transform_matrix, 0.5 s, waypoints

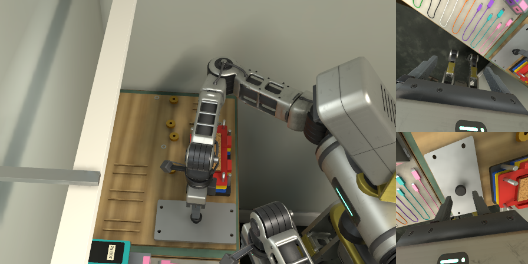R 378 -212 918, 0 0 -100, -41 -91 0, 48. L 347 75 1076, 0 0 -100, 0 -100 0, 110. Base. Camera 655 486 2103, -23 -60 -76, -95 31 4
right matrix: 0.911 -0.413 -0.004 0.378 -0.413 -0.911 -0.001 -0.212 -0.003 0.003 -1.000 0.918; gripper: 0.048
left matrix: 1.000 -0.001 0.000 0.347 -0.001 -1.000 0.000 0.075 0.000 0.000 -1.000 1.076; gripper: 0.110
base: 0.000 0.000 0.000

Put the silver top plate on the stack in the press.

right matrix: 0.939 -0.344 -0.005 0.378 -0.344 -0.939 -0.003 -0.208 -0.004 0.005 -1.000 0.861
